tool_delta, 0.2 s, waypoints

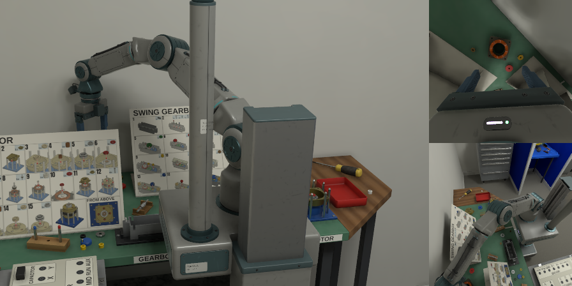R -394 655 1739, 1 100 -1, 53 0 85, 96. Base. Camera 846, 1 36 93, 100 -2 0

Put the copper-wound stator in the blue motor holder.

R522498557500501509500 B500500500
